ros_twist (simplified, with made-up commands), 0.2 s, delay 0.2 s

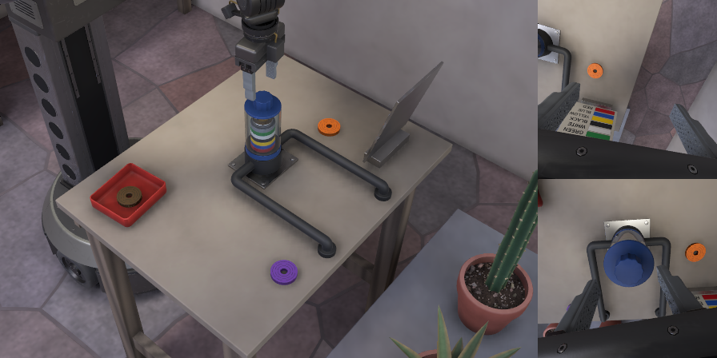R 610 -36 237, 0 0 -100, -12 99 0, 70. L 591 251 326, 0 0 -100, 0 100 0, 110. Base. Camera 1276 -863 1119, -41 53 -74, 79 62 0

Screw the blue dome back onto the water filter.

right_twist: {linear: {x: -0.165, y: -0.072, z: 0.065}, angular: {x: -0.01, y: 0.01, z: 0.26}}
right_gripper: {position: 0.070}
left_twist: {linear: {x: 0.000, y: 0.000, z: 0.000}, angular: {x: 0.00, y: 0.00, z: 0.00}}
left_gripper: {position: 0.110}
cmd_vel: {linear: {x: 0.000, y: 0.000}, angular: {z: 0.00}}
